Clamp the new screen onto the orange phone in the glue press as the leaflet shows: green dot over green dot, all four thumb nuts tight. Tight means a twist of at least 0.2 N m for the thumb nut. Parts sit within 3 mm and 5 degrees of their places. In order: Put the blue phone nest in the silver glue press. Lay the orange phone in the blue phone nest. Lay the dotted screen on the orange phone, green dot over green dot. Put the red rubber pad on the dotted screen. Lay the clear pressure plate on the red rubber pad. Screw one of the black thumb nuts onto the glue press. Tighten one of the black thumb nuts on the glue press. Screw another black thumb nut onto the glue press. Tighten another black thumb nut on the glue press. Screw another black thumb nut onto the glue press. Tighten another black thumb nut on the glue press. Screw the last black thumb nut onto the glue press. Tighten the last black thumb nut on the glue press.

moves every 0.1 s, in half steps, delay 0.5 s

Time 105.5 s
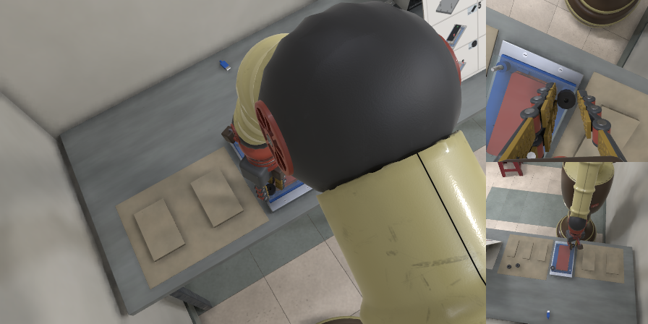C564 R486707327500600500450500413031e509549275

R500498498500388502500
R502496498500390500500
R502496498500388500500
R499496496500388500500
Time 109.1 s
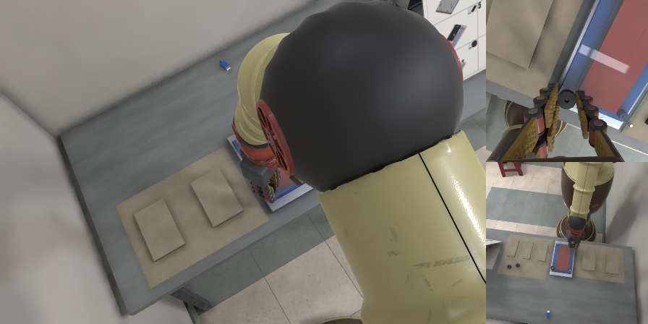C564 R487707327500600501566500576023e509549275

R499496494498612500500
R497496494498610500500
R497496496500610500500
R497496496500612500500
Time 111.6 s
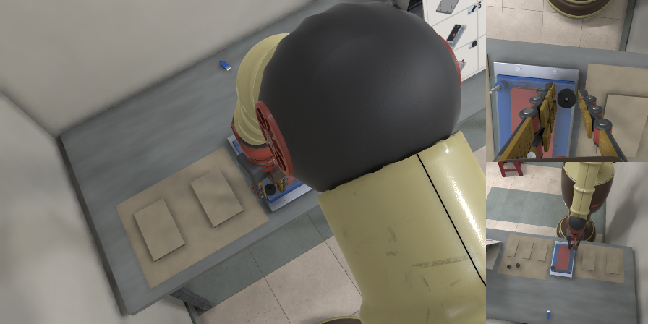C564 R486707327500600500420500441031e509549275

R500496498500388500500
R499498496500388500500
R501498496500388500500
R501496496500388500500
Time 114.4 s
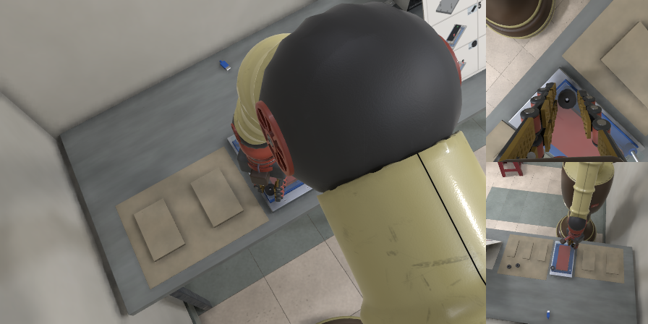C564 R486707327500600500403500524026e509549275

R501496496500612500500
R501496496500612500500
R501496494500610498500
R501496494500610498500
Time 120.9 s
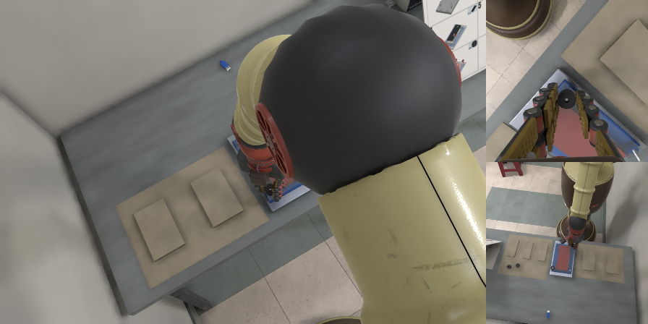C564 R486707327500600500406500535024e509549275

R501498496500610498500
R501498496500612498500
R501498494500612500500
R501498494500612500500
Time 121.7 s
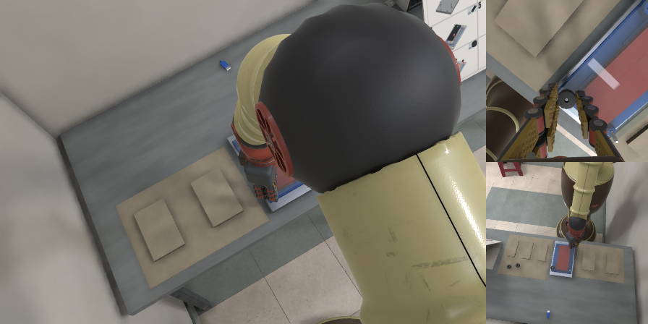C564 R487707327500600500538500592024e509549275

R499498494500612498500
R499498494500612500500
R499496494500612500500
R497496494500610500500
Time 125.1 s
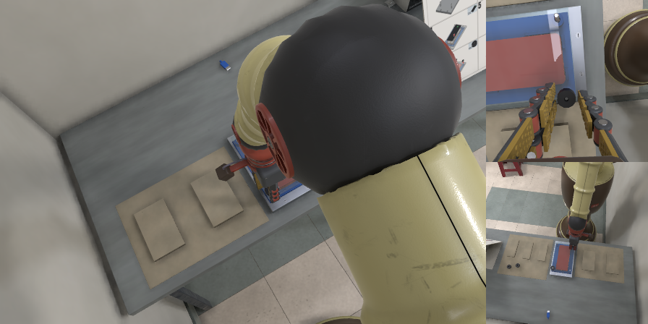C564 R486707327500600500551500414032e509549275

R502496498500390502500
R502496498500390502500
R502496498500390500500
R500498498500388500500
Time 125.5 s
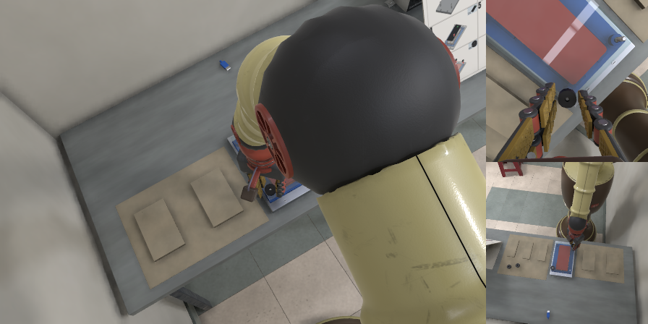C564 R486707327500600500598500480032e509550275

R500498498500388500500
R502496498500390500500
R502496498500390500500
R500496498500390502500
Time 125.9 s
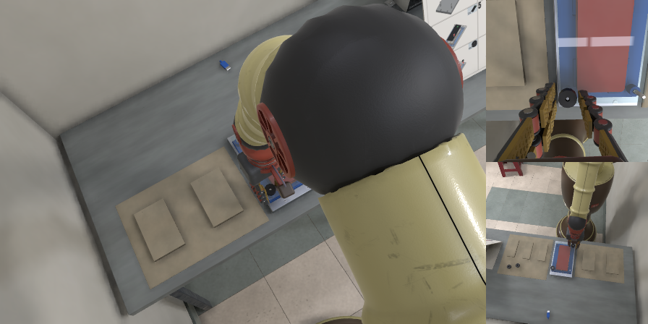C564 R487707327499600500581500559032e509549275

R500496498500390502500
R500496498500388500500
R500496498502388500500
R500498498500394502485
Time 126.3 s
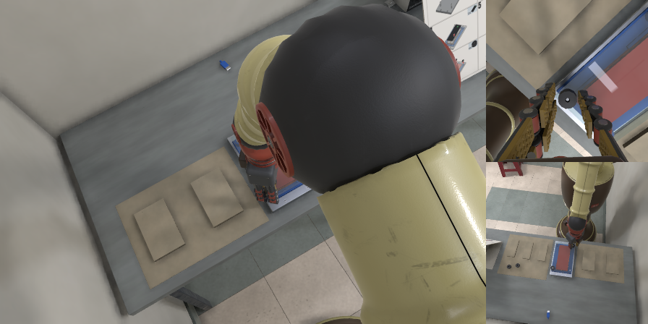C564 R487707327500600500511500599032e509550275

R501496496500422500500
R502496498500458500500
R500496498500512500500
R500498498500560500500
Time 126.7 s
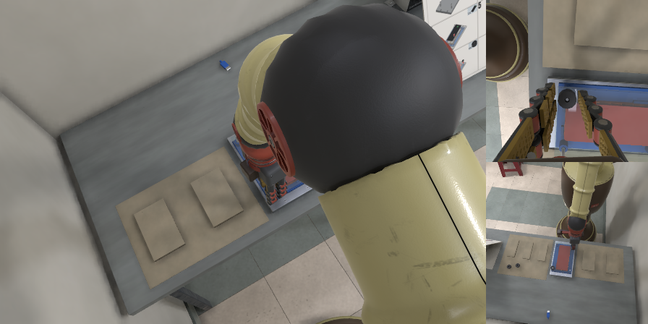C564 R487707327500600500434500575032e509550275

R501498496502592500500
R501498496502606500500
R501496496500612500500
R501496496500612500490
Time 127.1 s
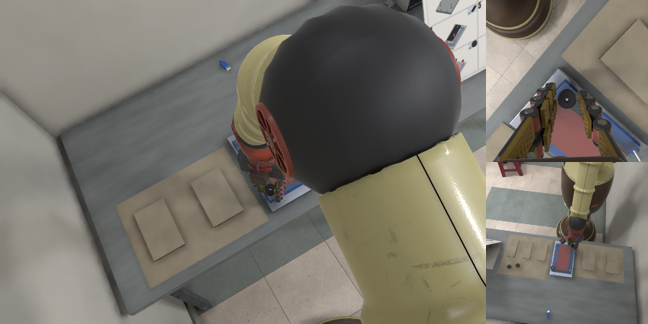C564 R487707327500600500404500527028e509550275

R501496496500612500500
R501496496500612500500
R501496496500612500500
R501496494500612500500
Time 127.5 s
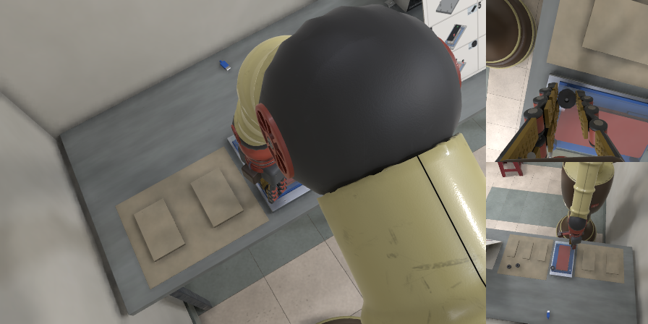C564 R487707327500600501436500576024e509550275

R501496494500612500500
R499496494500612500500
R499496494500612500500
R499496494500612500500
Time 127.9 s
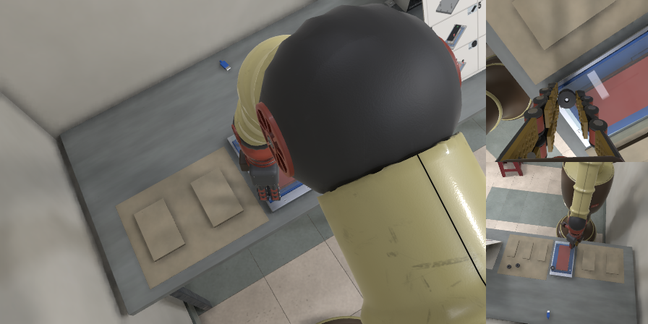C564 R487707327500600500514500599024e509549275

R499496494500612500500
R499496494500612500500
R499496496500612500500
R499496496500612500500
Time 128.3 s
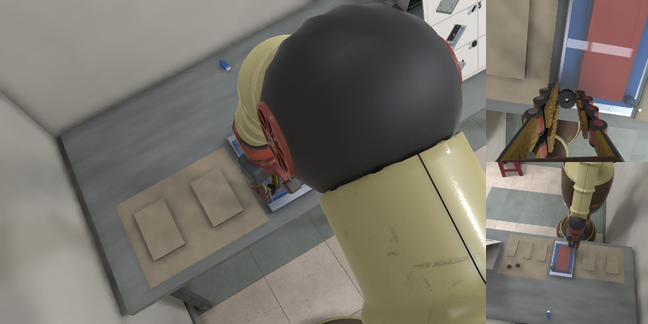C564 R487707327500600501583500556024e509549275

R499496496500612500500
R497496496500612500500
R499496496500614500500
R500496498500608500500
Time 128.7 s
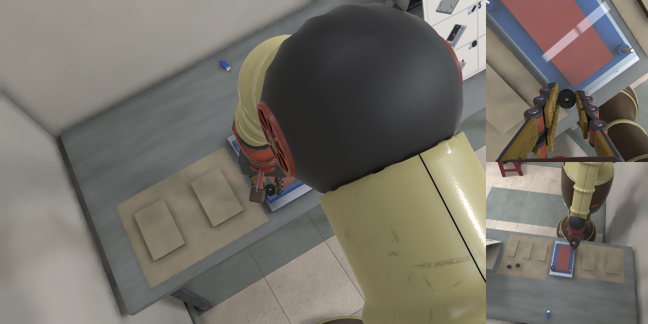C564 R487707327500600501597500476024e509549275

R502496498500582500500
R501496496500552500500
R499496496500524500500
hold
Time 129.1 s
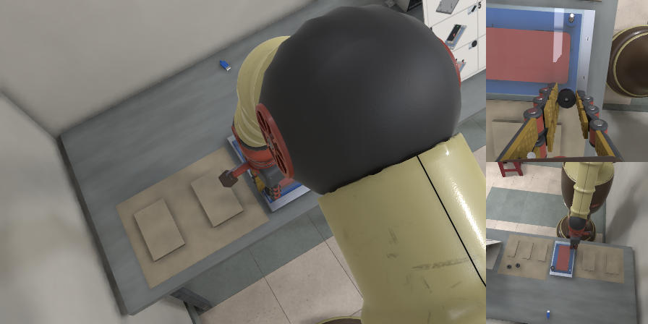C564 R486707327500600501548500412024e509550275

hold
R499496496500526500500
R500496498500552500500
R502496498500578500500
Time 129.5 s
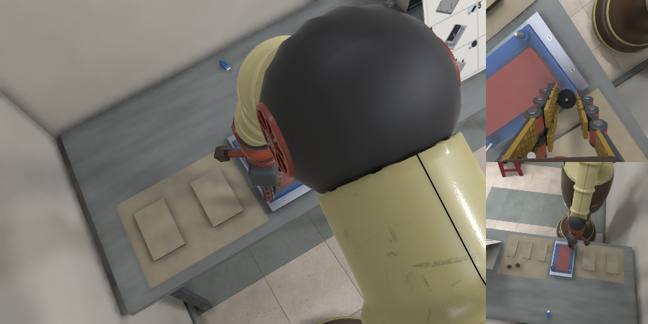C564 R487708327500600500489500401024e509550275

R501496496500594500500
R499496496500582500500
R500496498500556500500
R499496496500528500500
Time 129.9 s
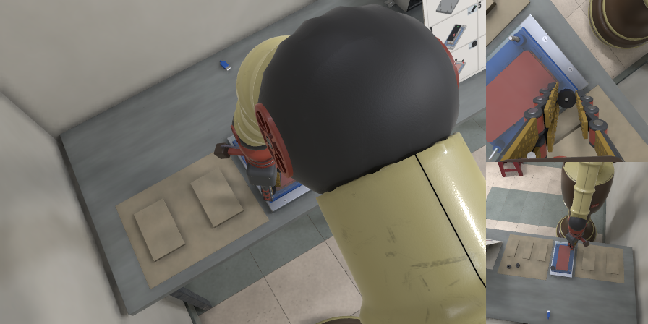C564 R486708327500600501479501402024e509550275

R499496496500510500500
hold
hold
R499496496500502500515
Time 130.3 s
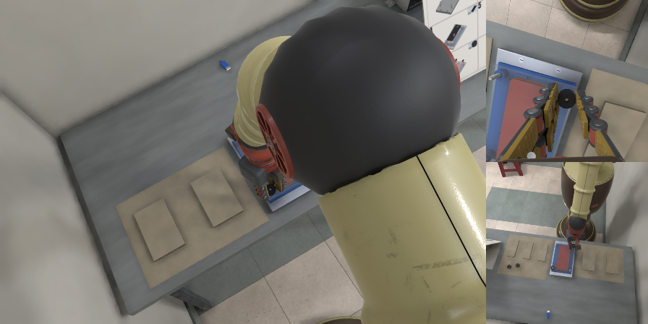C564 R486708327500600500428500430024e509550275

R499496496500500500512
hold
hold
hold
hold
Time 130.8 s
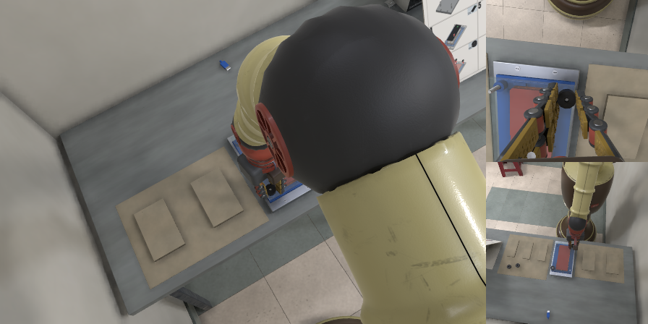C564 R486708327500600500420500440023e509550275

hold
R502496500
hold
hold
hold
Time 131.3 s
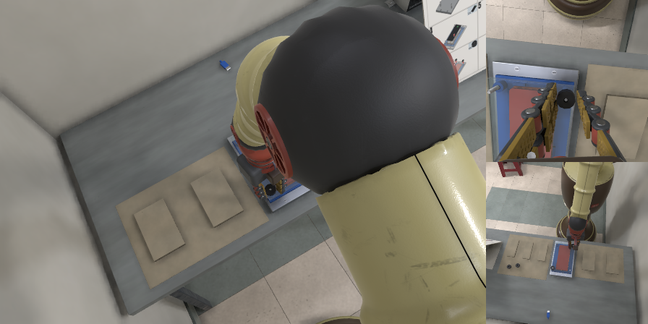C564 R486708327500600500420500440032e509550275

R502476498500496500505
R507456505500490500500
R527460535500472502500
R547480562500452500500
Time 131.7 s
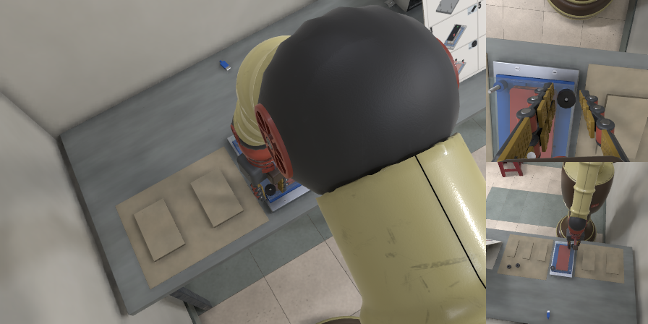C564 R486707327500600500420500440036e509550275

R559496579498438500500
R560498585500426500497
R560498585502418500500
R559498581502412500500
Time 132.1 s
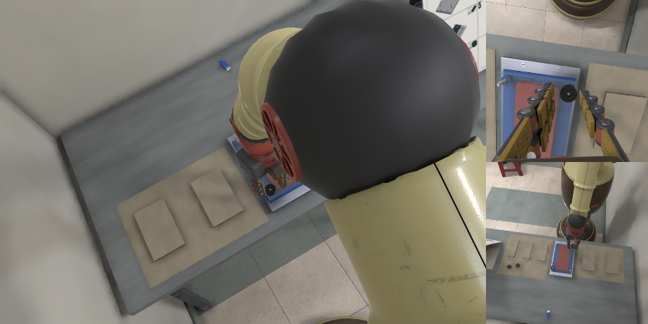C564 R487702328500600501424500435036e510547273

R559496579502406500500
R561498581502404500500
R559498583502404500500
R559500583502404500500
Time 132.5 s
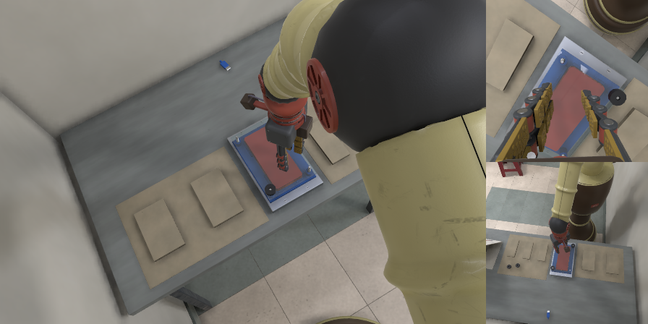C564 R500701346499600500464499407041e517550281

R559498583502406500500
R559498581502408500500
R559498581502414500500
R559498581502422500500
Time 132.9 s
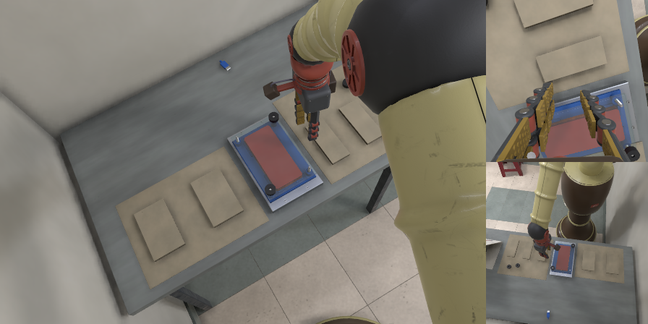C564 R513702364500600500532500405038e524557290

R557498577502432500500
R551496568502446500500
R537496552502464500500
R526496533504478499500
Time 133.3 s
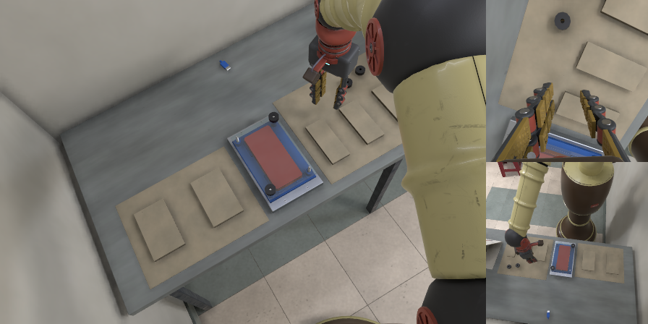C564 R525702383500600499585500448038e530566299

R512496515504490499500
hold
hold
R499498496500500500500
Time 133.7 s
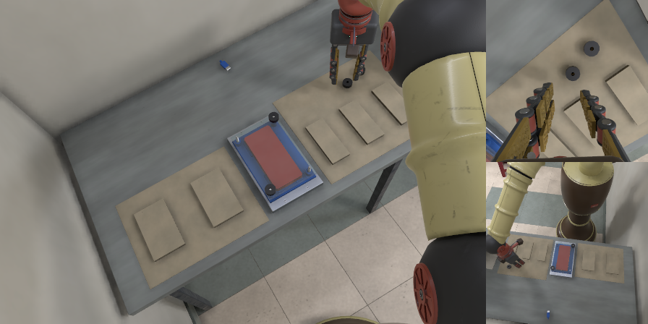C564 R537702399500600499600500492038e537578308

R502498498
hold
R502500498
R499516496500496500500
